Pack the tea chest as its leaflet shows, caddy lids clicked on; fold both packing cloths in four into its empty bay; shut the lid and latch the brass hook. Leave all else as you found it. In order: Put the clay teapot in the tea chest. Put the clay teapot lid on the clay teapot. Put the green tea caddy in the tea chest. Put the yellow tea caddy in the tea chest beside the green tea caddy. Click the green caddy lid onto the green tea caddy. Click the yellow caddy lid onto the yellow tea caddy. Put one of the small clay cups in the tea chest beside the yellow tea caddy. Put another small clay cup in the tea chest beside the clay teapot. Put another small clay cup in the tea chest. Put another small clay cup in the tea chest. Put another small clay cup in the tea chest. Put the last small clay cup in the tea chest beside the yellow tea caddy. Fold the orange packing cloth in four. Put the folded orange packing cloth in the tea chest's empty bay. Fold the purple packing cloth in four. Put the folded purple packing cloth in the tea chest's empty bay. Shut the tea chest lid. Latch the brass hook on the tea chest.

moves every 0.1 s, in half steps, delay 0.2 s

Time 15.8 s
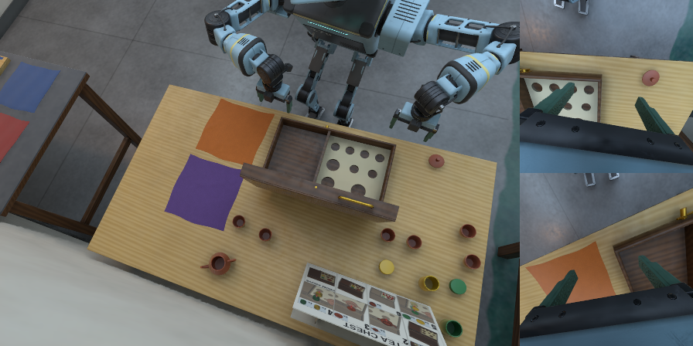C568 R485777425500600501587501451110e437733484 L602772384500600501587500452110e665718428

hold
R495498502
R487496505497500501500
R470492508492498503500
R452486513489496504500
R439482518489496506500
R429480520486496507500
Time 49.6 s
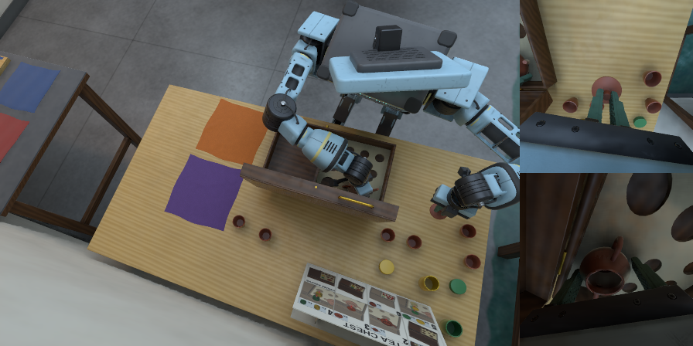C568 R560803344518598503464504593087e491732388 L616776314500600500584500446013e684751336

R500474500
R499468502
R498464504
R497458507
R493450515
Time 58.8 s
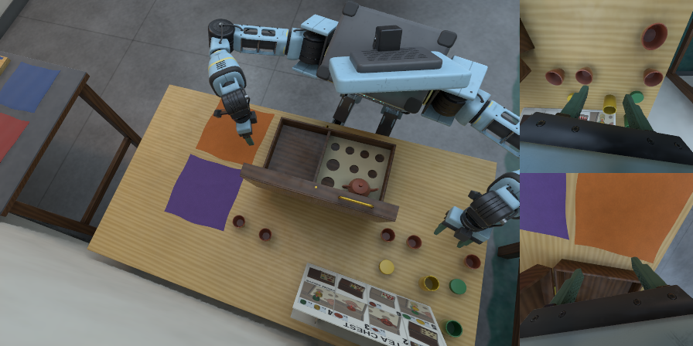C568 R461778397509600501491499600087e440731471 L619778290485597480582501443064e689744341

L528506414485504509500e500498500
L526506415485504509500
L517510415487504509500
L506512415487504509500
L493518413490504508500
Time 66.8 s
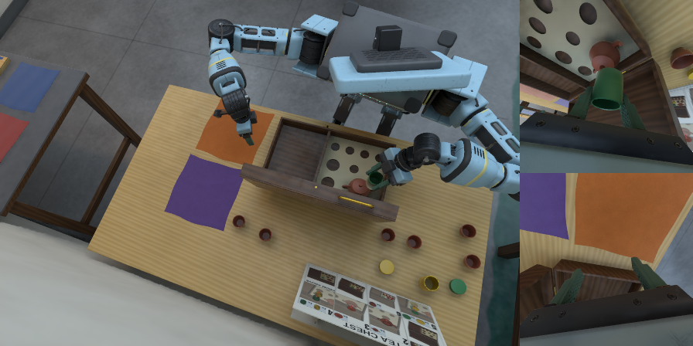C568 R461778397509600501491499600087e440731471 L562772341445583487523500403047e667742326

L420502531500494500500
L420504530500494500500e398488487
L427508526499494502500
L442518517499496502500
L457530511502498501500
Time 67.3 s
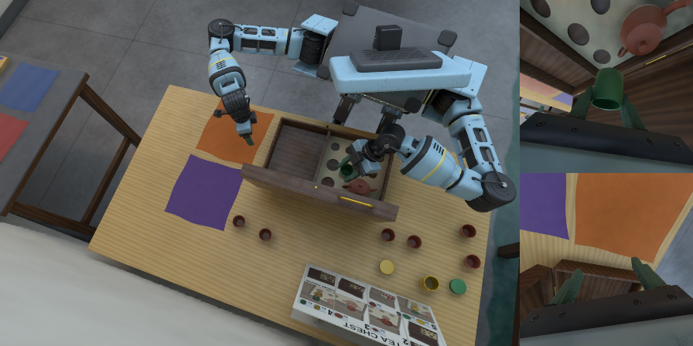C568 R461778396509600501491499600087e440731471 L540773349447583483529500404047e637740318

L471540502
L481546498
L488546497
L494544499
L497540501e497518501
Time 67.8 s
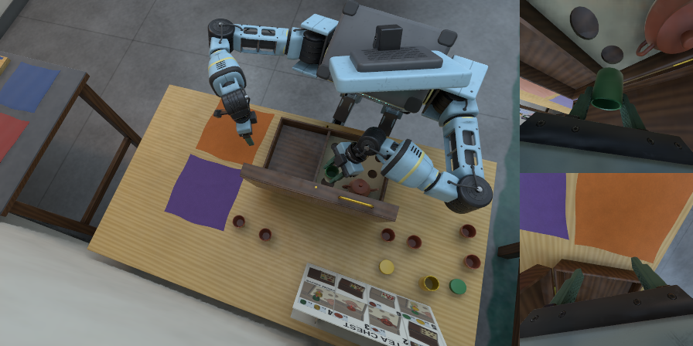C568 R461778396509600501491499600087e440730471 L531783351446583483531500405047e624745318

L498534499
L500524500
L500514500
L502508501500498500500
hold
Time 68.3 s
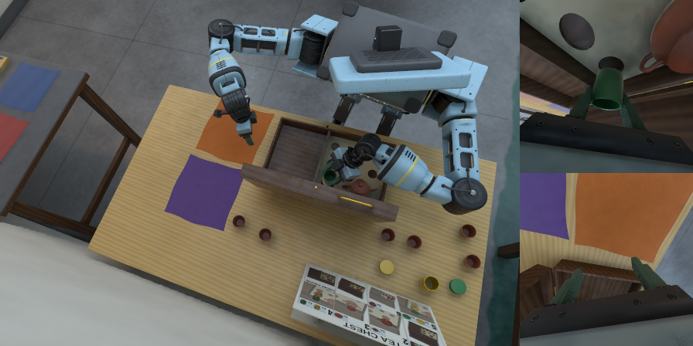C568 R461778396509600501491499600087e440731471 L530792351446583483531500405047e624751318

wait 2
L500502500
L500506500
L500510500
L502510501
L502510501
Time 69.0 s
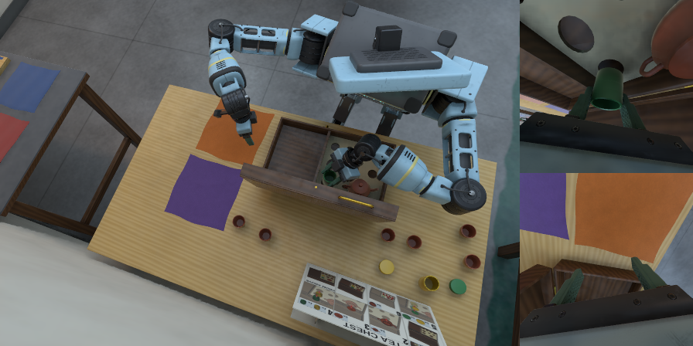C568 R461778396509600501491499600087e440731471 L530793351447583482531500405047e624752318

L500510500
L501510498
L500510500
L500510500
L500508500
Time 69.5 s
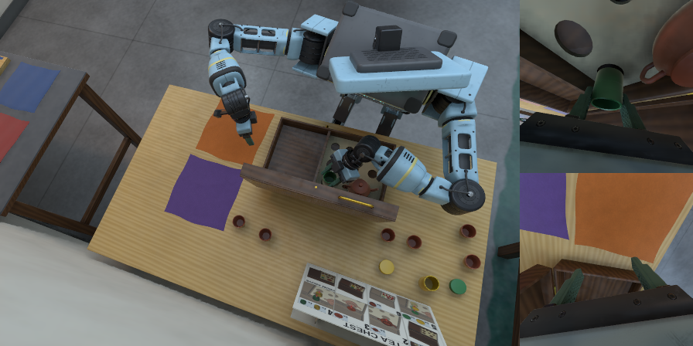C568 R461778396509600501491499600087e440731471 L530796351447583483531500405047e624754319

L500508500
L500508500
L500510500
L500498500
hold
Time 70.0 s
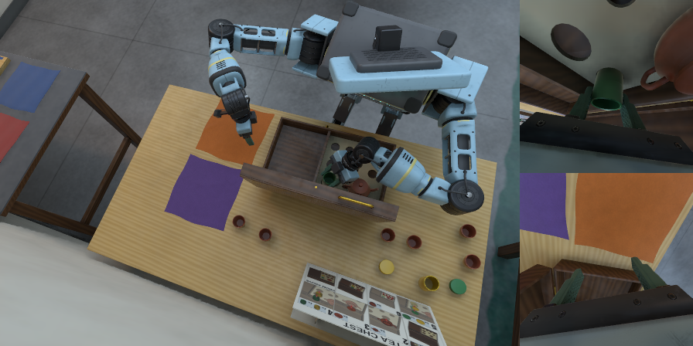C568 R461778397509600501491499600087e440731471 L530798351446583482531500405047e624755319

hold
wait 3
L501500498
L499500497
hold
L498502499
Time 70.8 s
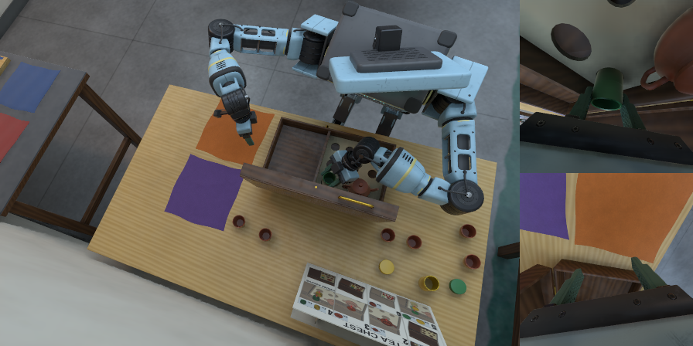C568 R461778396509600501491499600087e440731471 L530798351446583483531500405047e624755319

L498504499
L500506500
L500506500
L500506500
L500506500
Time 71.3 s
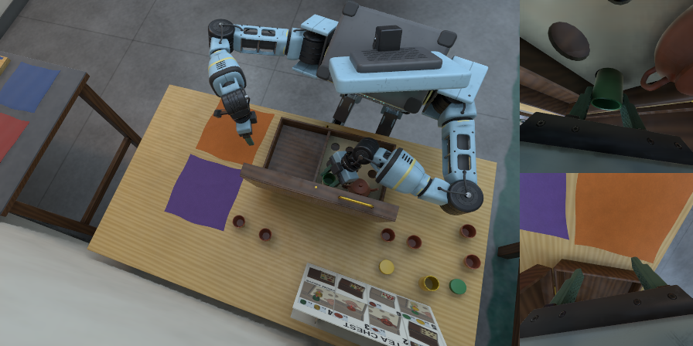C568 R461778396509600501491499600087e440731471 L530799350447583482531500405047e624756319

L500506500
L500500500
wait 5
L500500500500500500513
hold
hold
hold
hold
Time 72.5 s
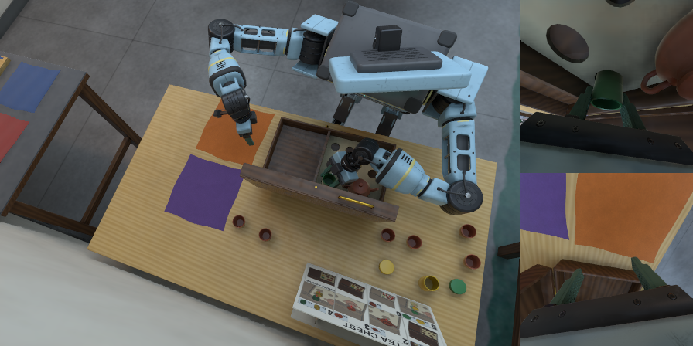C568 R461778396509600501491499600087e440731471 L530800350447583483531500405047e624757319

hold
hold
L500494500
L502484501
L504470502
L505458502
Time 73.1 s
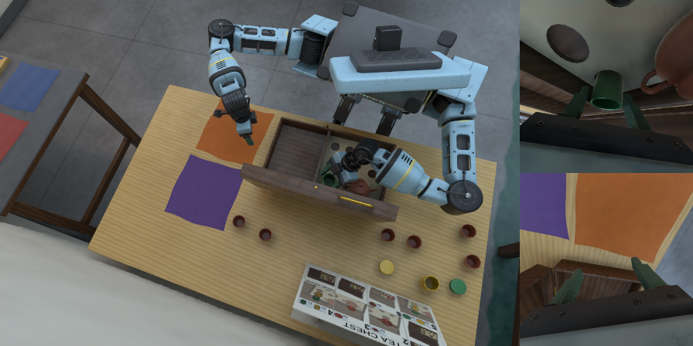C568 R461778396509600501491499600087e440731471 L530800350447583483531500405060e624756319

L508450502
L513448501501500498500
L530452496502498492500
L550454492504498486504e529458498
L566460486506496483500e547454499
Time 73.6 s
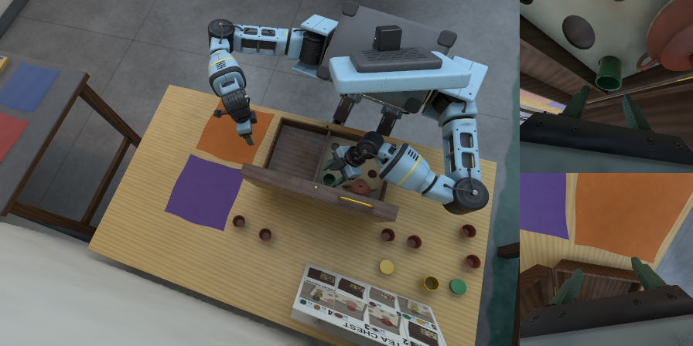C568 R461778396509600501491499600087e440731471 L531789351447583483532500405060e625750318

L576468478507494481500
L581480471507490484500
L583492468507486485500
L585496464506484487500
L585498464505484489500
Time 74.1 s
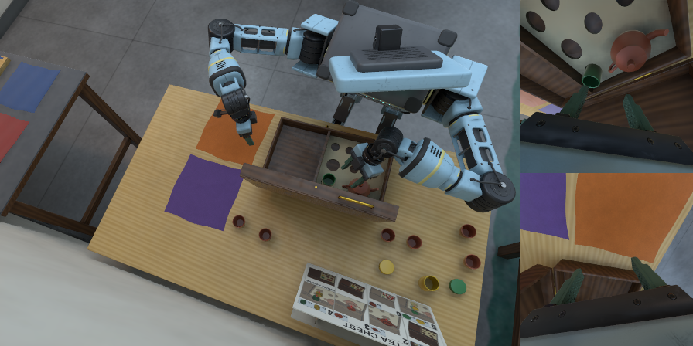C568 R461778397509600501491499600087e440731471 L550778346460590485537501407064e639741318

L586500462505484489503
L584500461505484489500
L584500461507484490500e583496531
L586500462507484490500
L584498461504484491500
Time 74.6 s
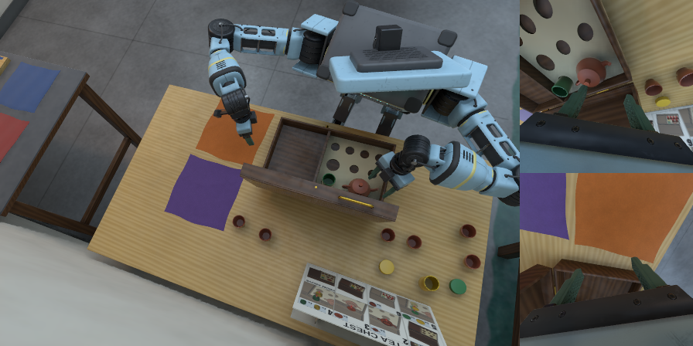C568 R461778396509600501491499600087e440731471 L573777336472595485550501414067e661741323

L579500461504484491500
L570502453504484491500
L558502441503484493503
L541502429502484496500
L528504420501484498500
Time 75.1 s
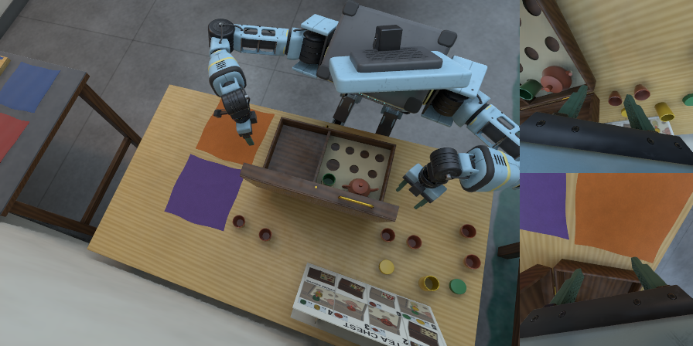C568 R461778397509600501491500600087e440731471 L595777324482597486563501422067e680742333

L521506415500484500500
L518506412500486500500
L518504412500486500500e491494491
L520504412498486499500e488496492
L519504414498486499500e485502489
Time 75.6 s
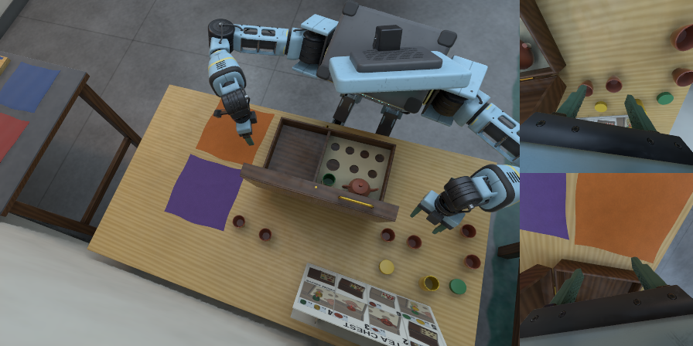C568 R461778396509600501491499600087e440731471 L603778302485598485573501432070e682744335

L518506413500486500500
L516508413500486500500
L514508416497486501500
L509514427497490501500
L500522438500494500500
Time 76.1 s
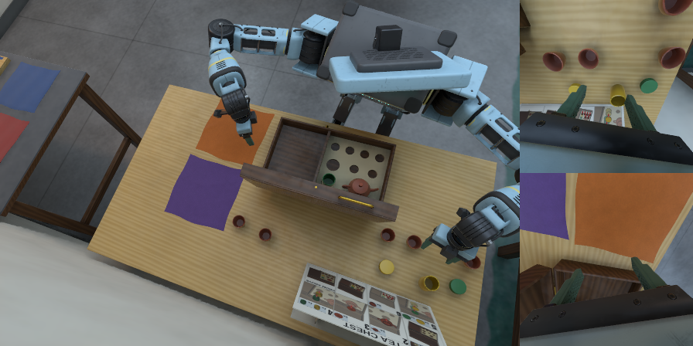C568 R461778396509600501491499600087e440731471 L609780278488598484582501442070e676743331

L493528448
L489530457
L490522469
L494514480
L496508489
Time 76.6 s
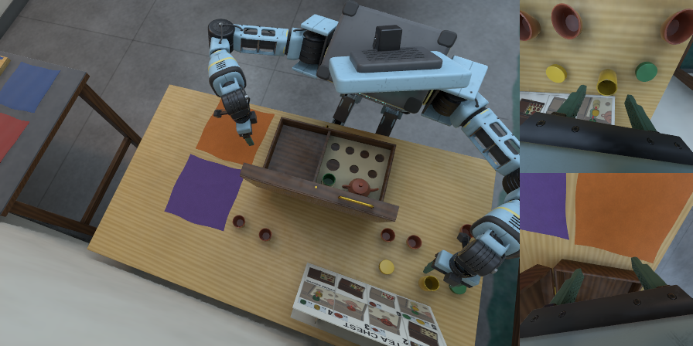C568 R461778396509600501491499600087e440731471 L609786262489598483585501447070e668745326

hold
hold
L500506500
L499514497
L496526494499498502500e500504500
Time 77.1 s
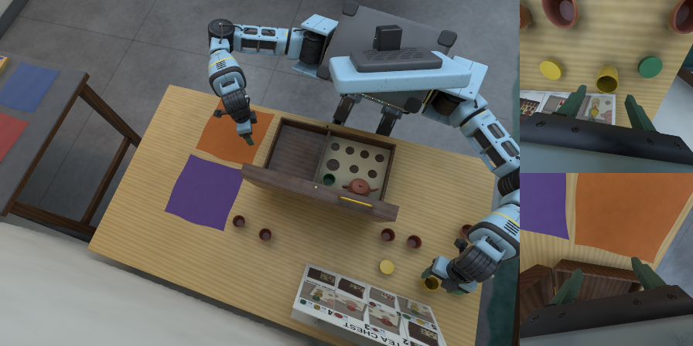C568 R461778396509600501491499600087e440731471 L608788259489598483585500447070e665746325

L494534493e498506499
L497536492e496510498
L496536494498500499500
L497532497
L498528499500500500500
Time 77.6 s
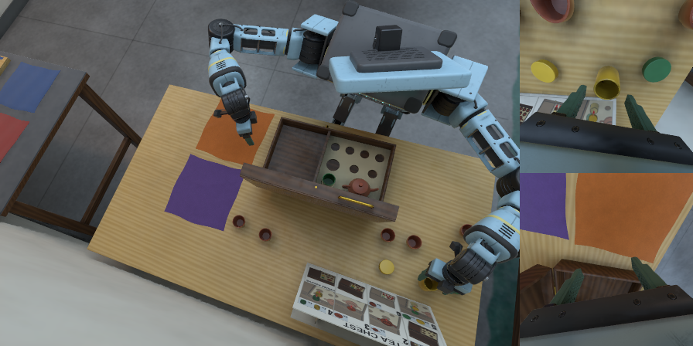C568 R461778397509600501491499600087e440731471 L607796258488598482585501448070e665748325

L500522500
L500514500
hold
L500502500
L500500500500500500496
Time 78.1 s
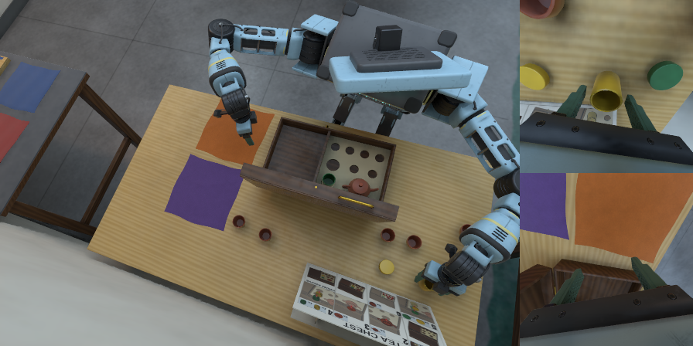C568 R461778396509600501491499600087e440731471 L607803257489598482585500448070e664751325

hold
L500500500500500500496
hold
L500500500500500500496
hold
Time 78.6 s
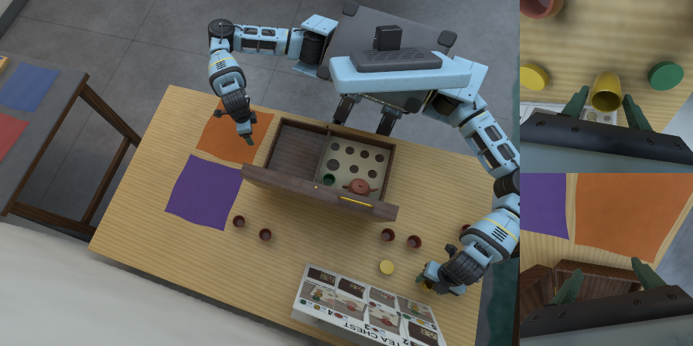C568 R461778396509600501491499600087e440731471 L607803257489598482585500448062e664751325

L500500500500500500496
hold
L500500500500500500496
hold
L500500500500500500496
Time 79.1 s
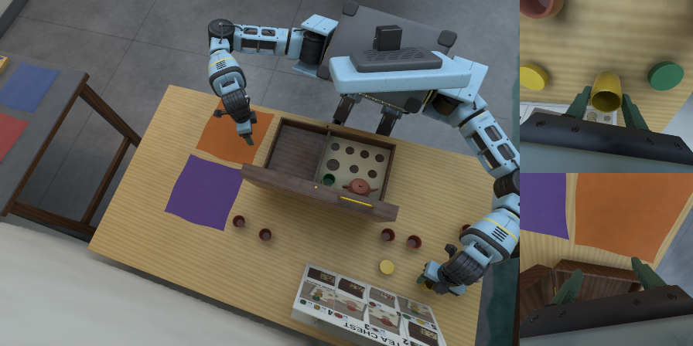C568 R461778396509600501491499600087e440731471 L607803257489598482585500448054e664751325

hold
L500500500500500500496
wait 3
L499492502
L499482502500500500505
L501466503
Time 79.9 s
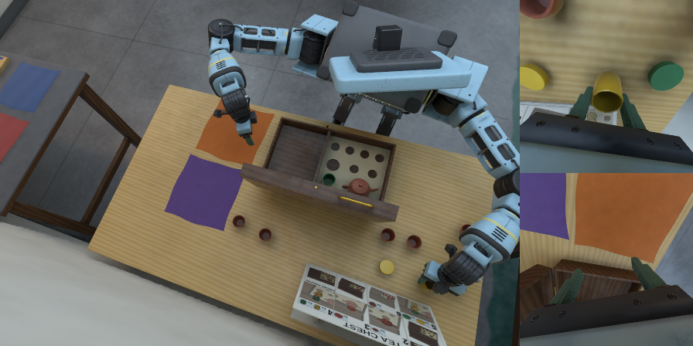C568 R461778396509600501491499600087e440731471 L607803257489598482585500448047e664751325

L502456505
L501452512
L501454522500502500500
L499460541500508500500
L496472562501512498500e536488518
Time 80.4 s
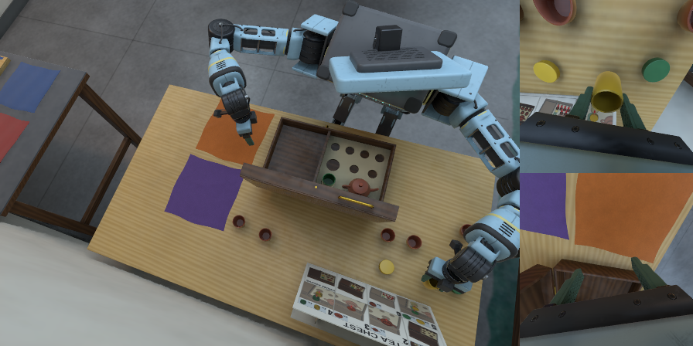C568 R461778396509600501491499600087e440731471 L607792259489598481585500447047e665748325

L494480576501514498500e537486519
L493482583500514500500
L493484587502514501500
L492484589502516501500
L491486588501516498500
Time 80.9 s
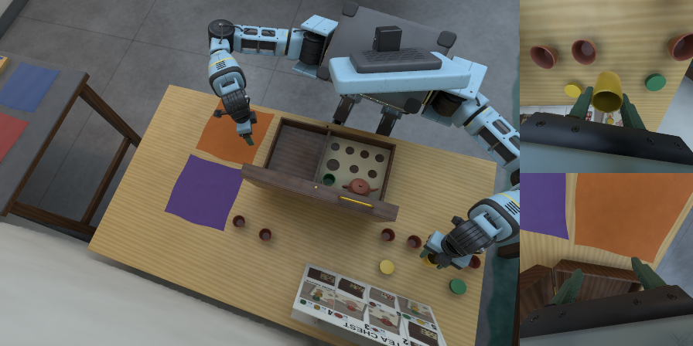C568 R461778397509600501491499600087e440731471 L606785278487598482578499438047e675745330

L491486586501514498500
L491486586502514501500
L493486587502516501500
L493484587501516498500
L491484586501516498500
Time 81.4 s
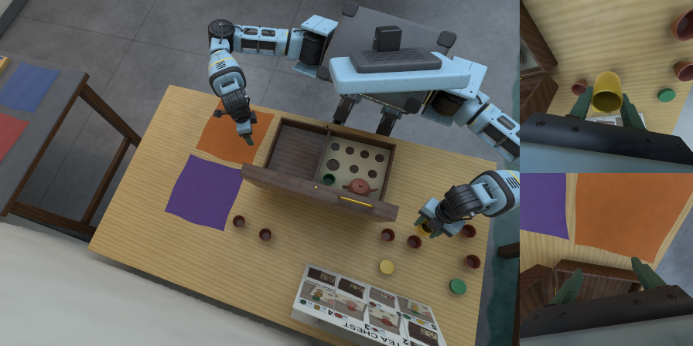C568 R461778396509600501491499600087e440731471 L604781302485598485569500428047e682744335

L486486584502514501500e503488503
L479490580502514501500e495484496
L463492576502512501500
L449496569502510501500
L439498560500508500500
